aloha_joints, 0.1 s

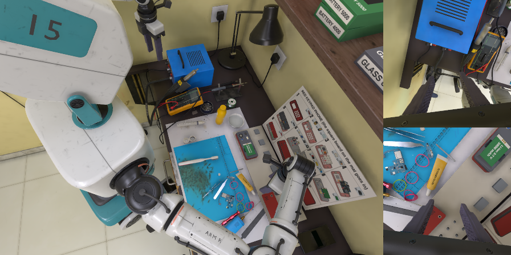R joints 90 74 -99 92 91 -82 -80, 437 -459 58, -2 2 -100, 99 13 -1, 63. L joints 126 53 -109 106 113 -94 50, 423 259 250, 0 0 -100, 0 -100 0, 60. Torso joints 304. Base. Camera 82 -364 898, 31 33 -89, 75 -66 2
[2.200, 0.922, -1.908, 1.847, 1.972, -1.640, 0.874, 0.47, 1.572, 1.298, -1.728, 1.609, 1.585, -1.426, -1.392, 0.49, 0.304, 0.000, 0.000, 0.000]

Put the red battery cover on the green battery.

[2.199, 0.921, -1.908, 1.847, 1.972, -1.640, 0.874, 0.47, 1.559, 1.384, -1.713, 1.567, 1.582, -1.443, -1.222, 0.49, 0.304, 0.000, 0.000, 0.000]
